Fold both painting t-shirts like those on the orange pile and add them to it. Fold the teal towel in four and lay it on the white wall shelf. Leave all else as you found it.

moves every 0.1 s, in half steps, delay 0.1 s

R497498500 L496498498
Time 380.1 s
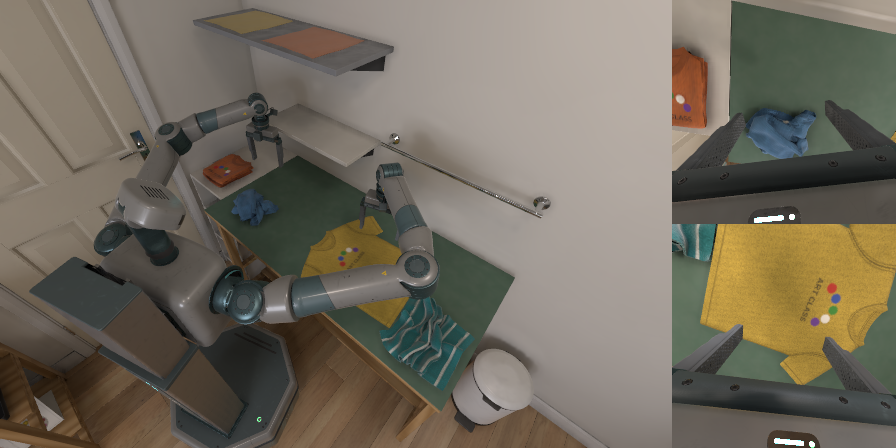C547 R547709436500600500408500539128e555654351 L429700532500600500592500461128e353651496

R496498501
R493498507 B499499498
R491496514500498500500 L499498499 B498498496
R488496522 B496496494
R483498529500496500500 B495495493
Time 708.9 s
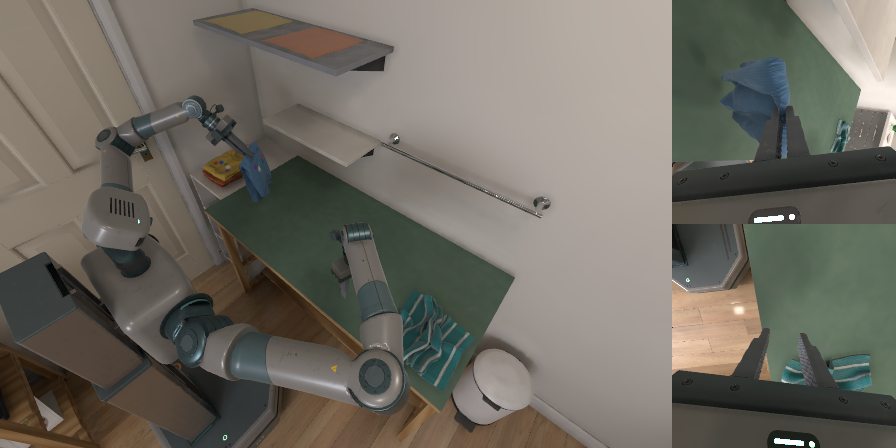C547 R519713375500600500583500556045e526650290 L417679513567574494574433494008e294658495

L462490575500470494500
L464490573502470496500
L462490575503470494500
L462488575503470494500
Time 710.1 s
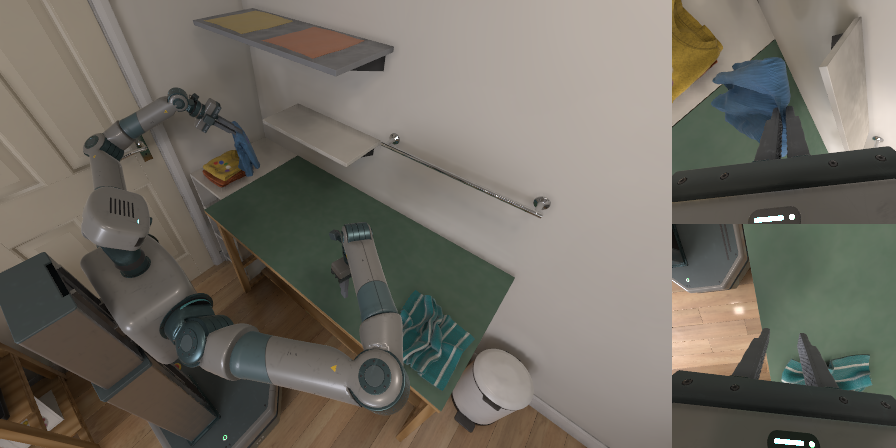C547 R519713375500600500583500556045e526651290 L398675553566568531561427529008e285661491

L471494569504474496500
L474496567503476494500
L475496565504476496500
L473496565504478496500e510494505
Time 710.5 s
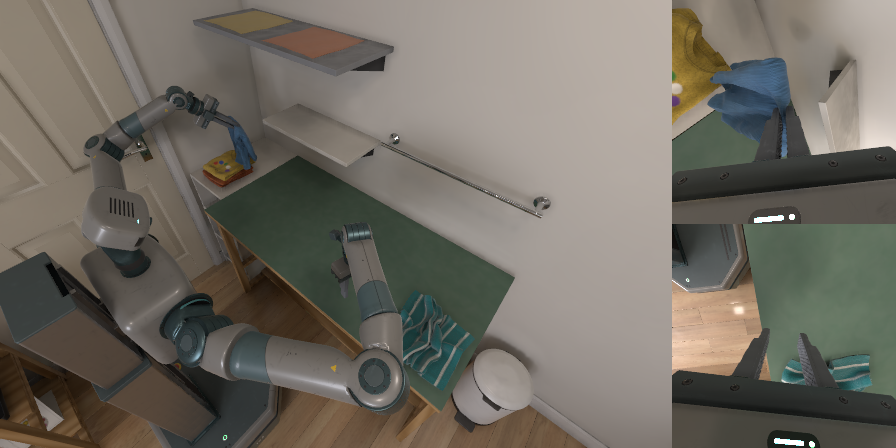C547 R519713375500600500583500556045e526651290 L393674565563566542555425536008e286662492

L473498565504478496500e510492505
L474496567504478496500
L475496565504476496500
L475498565503476494500
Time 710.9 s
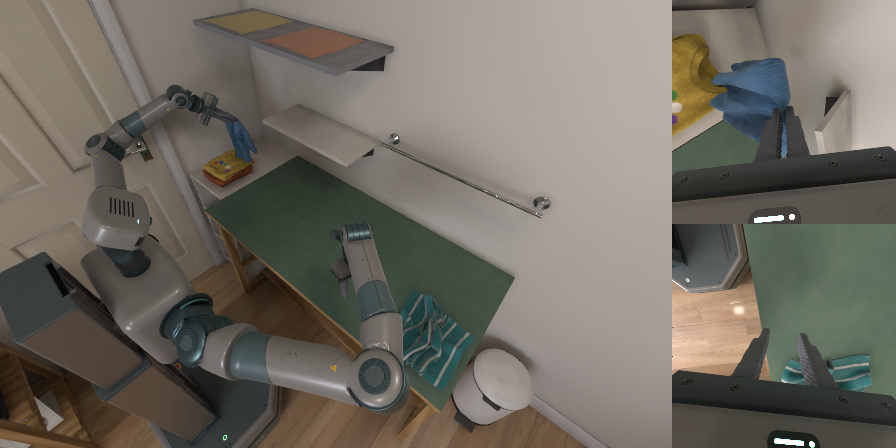C547 R519713375500600500583500556045e526650290 L388674577558563551548423541008e287661492

L476498562503478494500
L477502555504482496500
L481506547506486495500
L484510539506488495500
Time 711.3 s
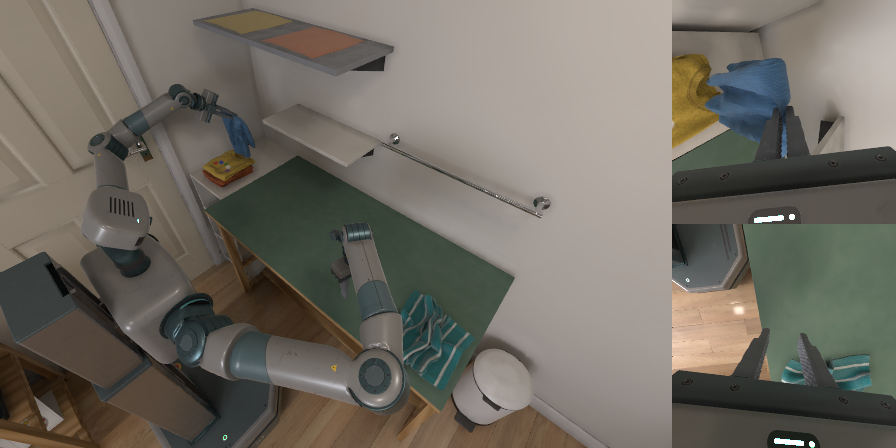C547 R519713375500600500583500556045e526650290 L384675588553561559541421545008e289661494

L485510535507490493500
L490506522
L494502511
L499498501
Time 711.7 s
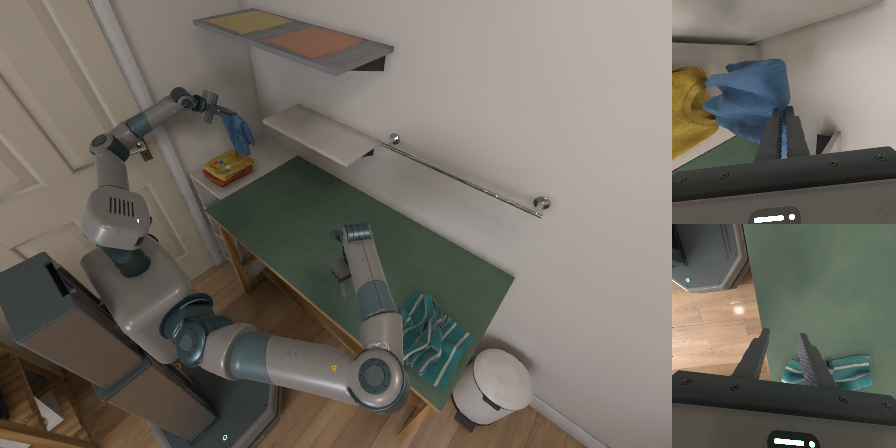C547 R519713375500600500583500556045e526650290 L382677594552557563536418545008e289663494

hold
L500496497
hold
hold
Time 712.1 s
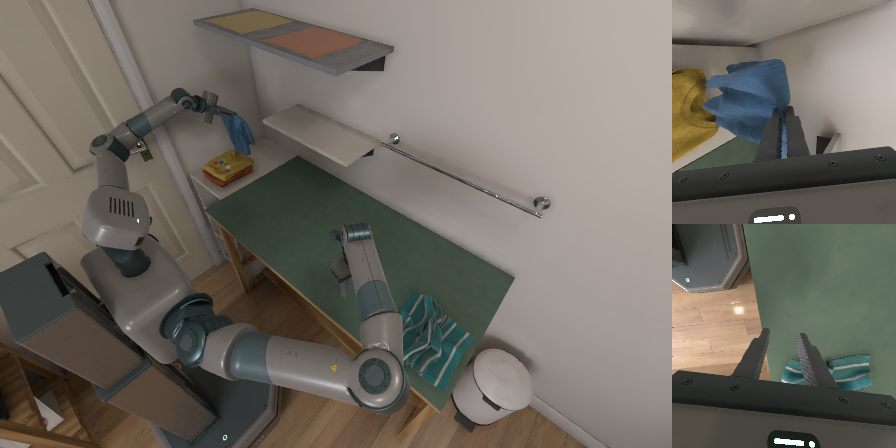C547 R519713375500600500583500556045e526650290 L382677594552557564536418544008e289663494

L500496497
L502496496
hold
hold
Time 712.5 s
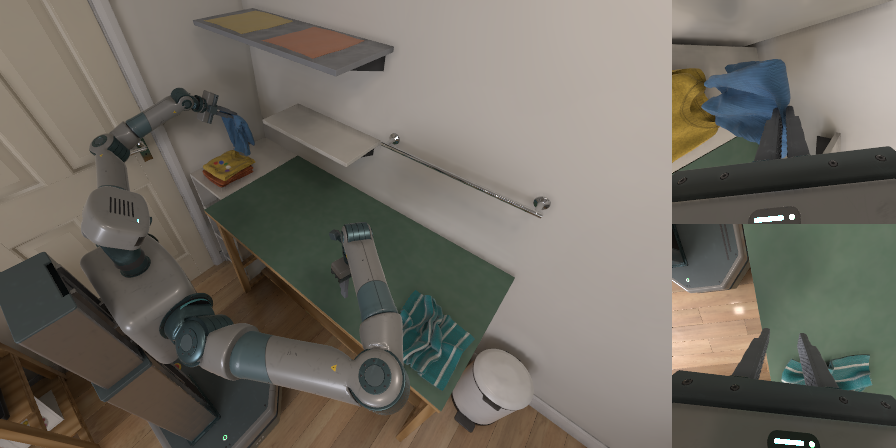C547 R519713375500600500583500556045e526650290 L382677594552557563536418544008e289663494

hold
hold
hold
hold
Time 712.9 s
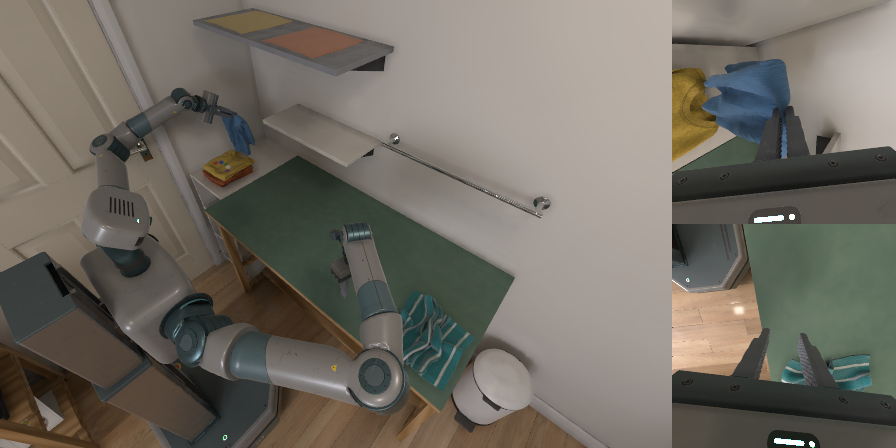C547 R519713375500600500583500556045e526650290 L382677594552557563536418544008e289663494

hold
hold
hold
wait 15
L507502502
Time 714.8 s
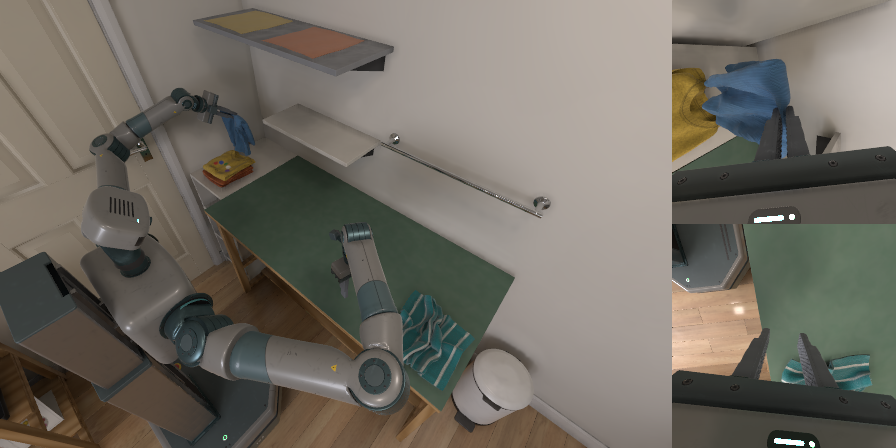C547 R519713375500600500583500556045e526650290 L382677594552557563536418544008e289663494

L512508508
L518514511
L515516511
L503516497
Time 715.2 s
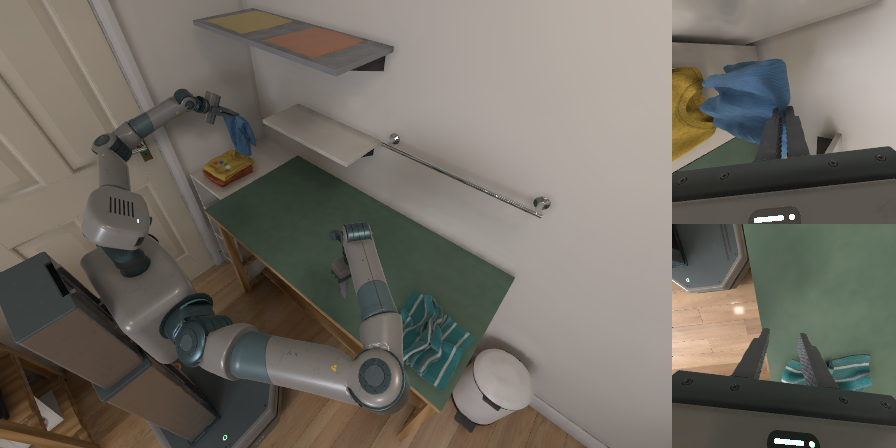C547 R519713375500600500583500556045e526650290 L385679596552557563536418545008e291663495

L488514481501500499500
L476514470
L472514466
L472516466501500499500
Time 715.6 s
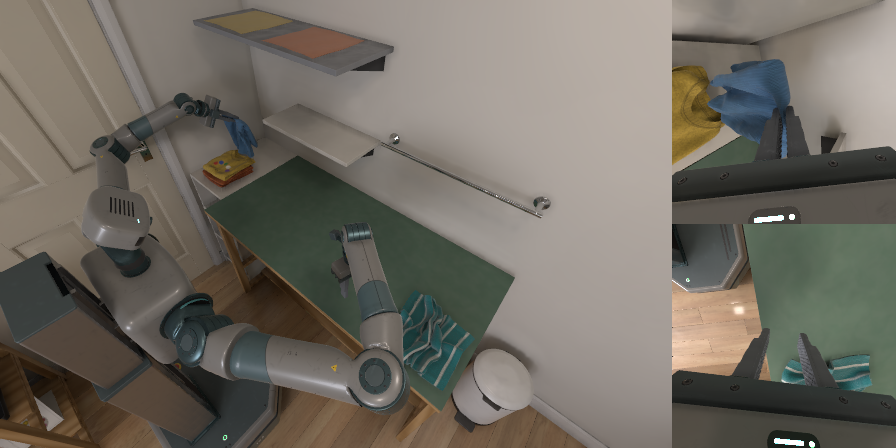C547 R519713375500600500583500556045e526650290 L382682592552557564536418544008e287665493

L472516466
L472516466503500497500
L472516466
L471518467
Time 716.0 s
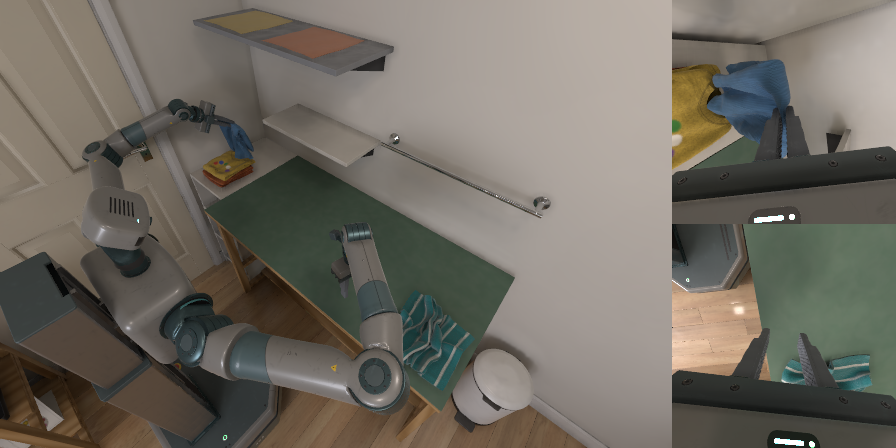C547 R519713375500600500583500556045e526650290 L377685587552555565535417543008e279669489

L472518466
L472518466500500497500
L472518466
L473520467
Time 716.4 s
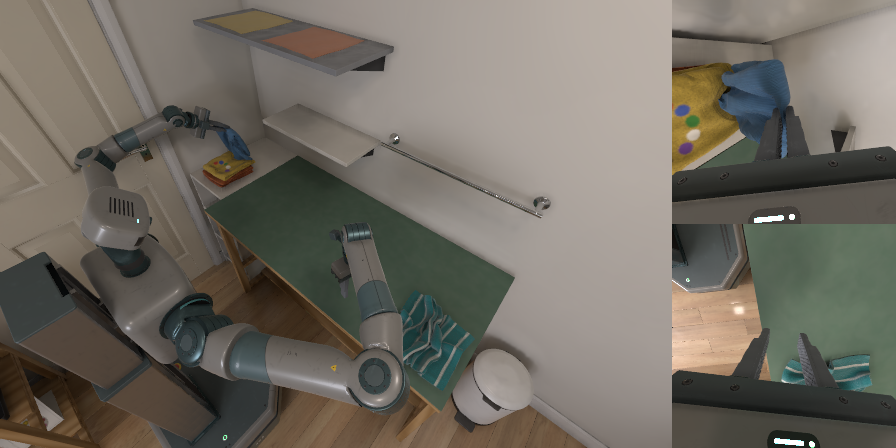C547 R519713375500600500583500556045e526650290 L373689581553555565534416543008e273673485

L473522467501500499500
L473524467
L472526466501500499500
L472526466501500499500
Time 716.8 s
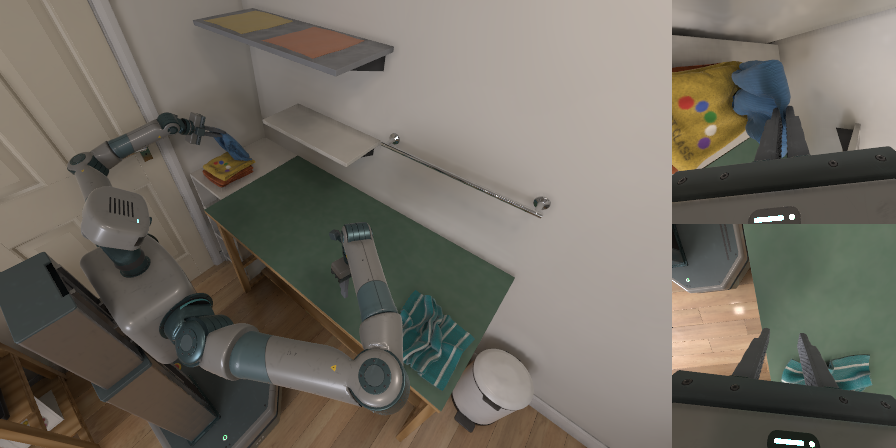C547 R519713375500600500583500556045e526650290 L368694576553554565534416542008e267676480

L475524469
L483516478
L491506487
L497500494
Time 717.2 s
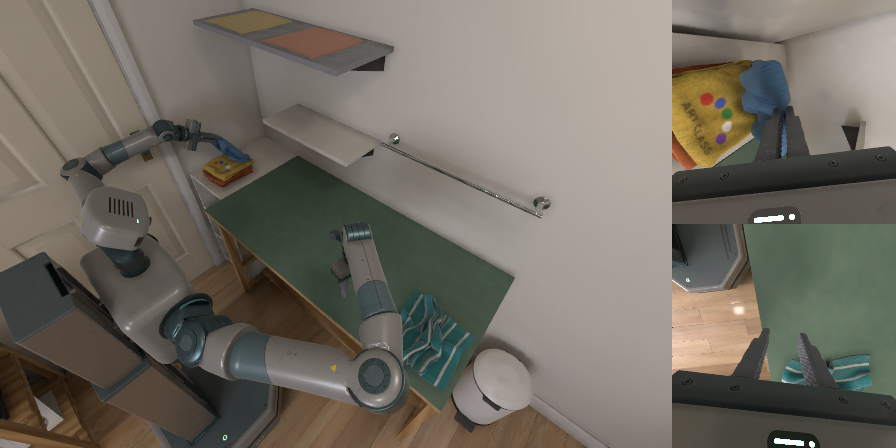C547 R519713375500600500583500556045e526650290 L364697572553553566534415541008e263678476

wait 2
L500496497501500499500
hold
L493504493
L485516484
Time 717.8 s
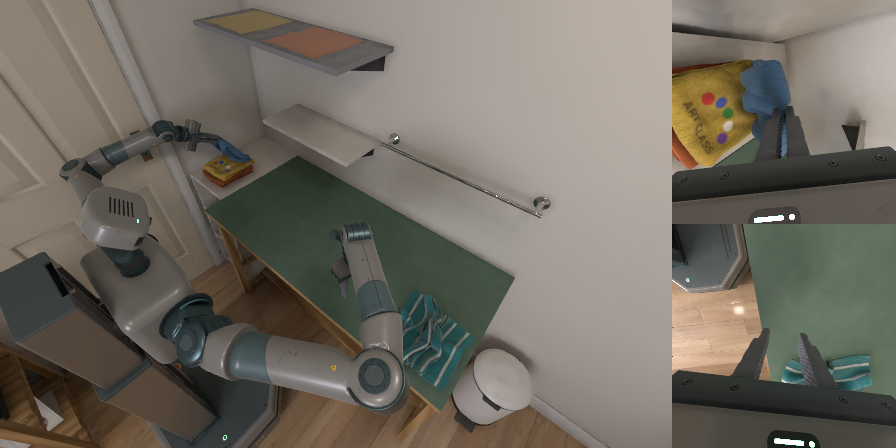C547 R519713375500600500583500556045e527650290 L364697572554553566534415541008e262679476

L477528475501500499500
L473534467
L473536467e472526466
L473534467500500497500e475528466
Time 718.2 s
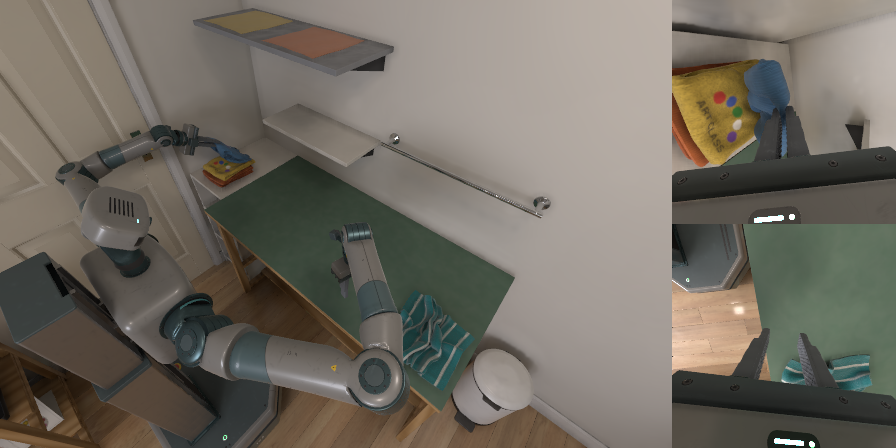C547 R519713375500600500583500556045e526650290 L361702568554552566533415540008e258682471

L476534470
L479534473500500497500
L480536475501500499500
L481534476
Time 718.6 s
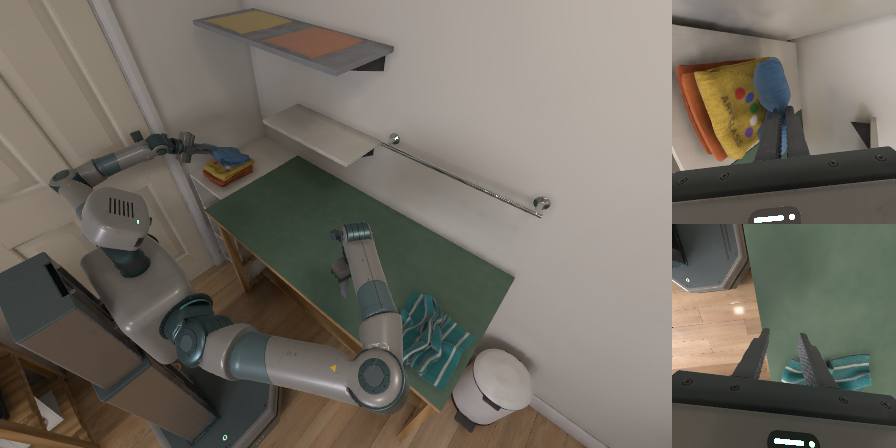C547 R519713375500600500583500556045e526651290 L357709563554551566532414540008e253686466

L483534478501500499500
L484534479503500497500
L484534479
L485534481503500497500
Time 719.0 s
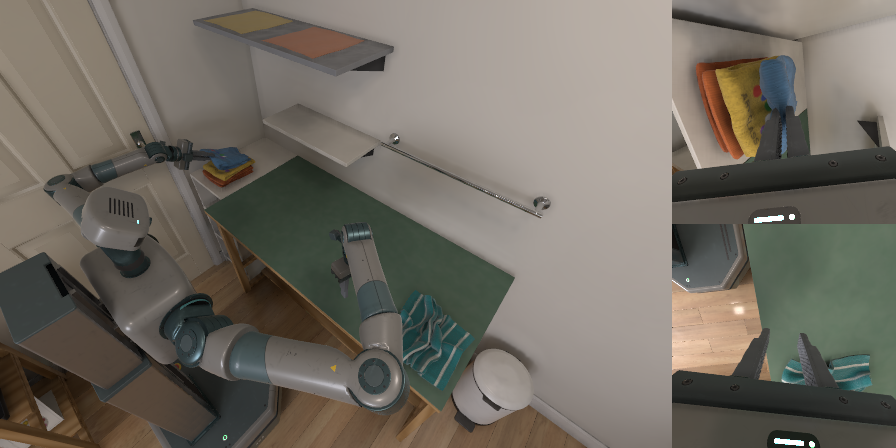C547 R519713375500600500583500556045e526651290 L354715560555550567532414539008e250688461

L485534484504500496500
L487536482504500496500
L489530485
hold
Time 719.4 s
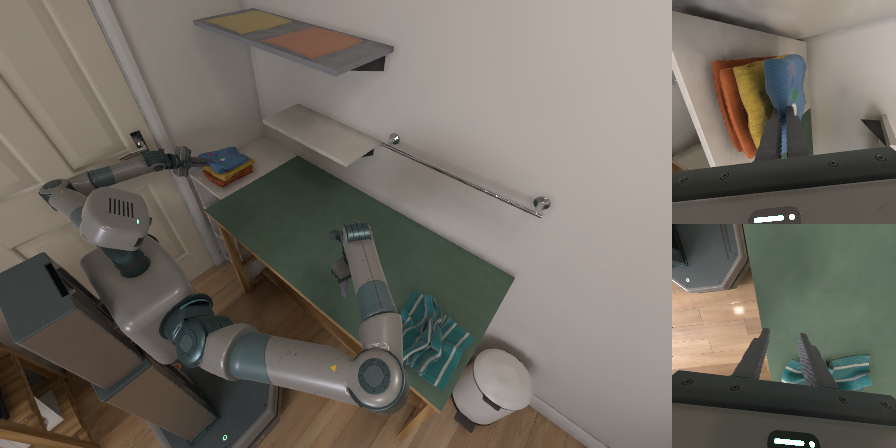C547 R519713375500600500583500556045e526651290 L351722557556548568530412537008e248690457

L497506494501500499500
L500500497
hold
hold
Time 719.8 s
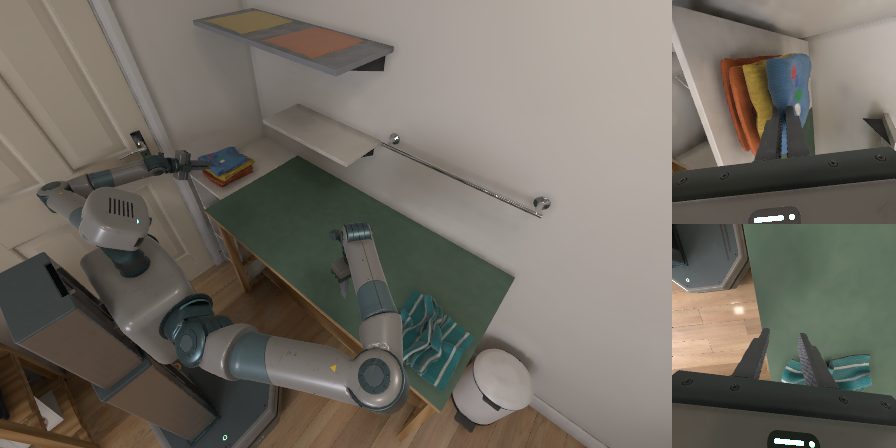C547 R519713375500600500583500556045e526651290 L351723557556547568530412536008e247690457

L499496499
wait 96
L496496496
L495494494500500500507
L495492494
L499492496500500500510
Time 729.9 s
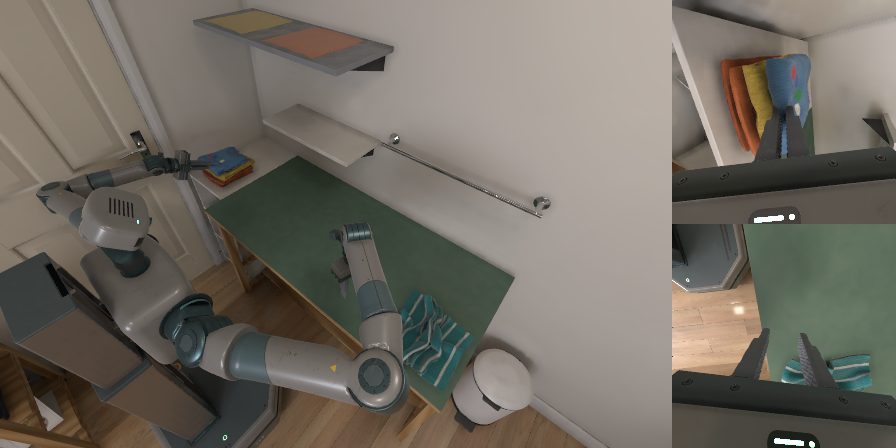C547 R519713375500600500583500556045e526651290 L350723556556547568530412536008e247690456

L501492499500500500503
L501492499500500500509
L500492500
L500492500501500499505
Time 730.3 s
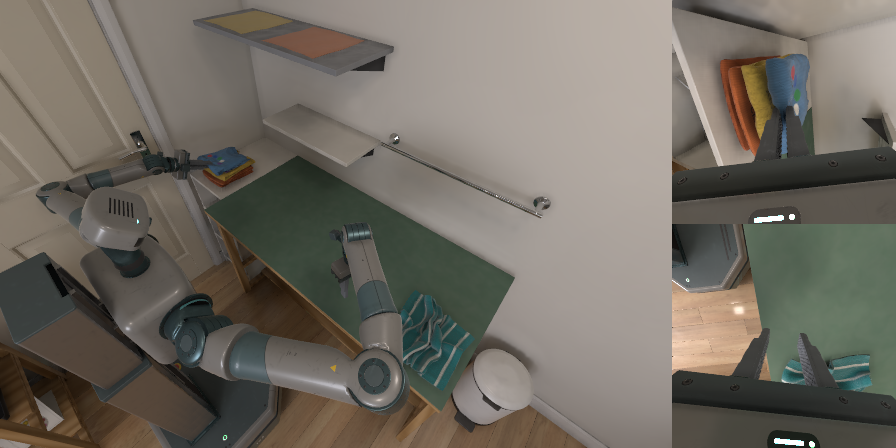C547 R519713375500600500583500556045e526651290 L351722556556547568530412536017e247690456

L500492500
L500492500
L495492491
L488492484500500500503e492508485
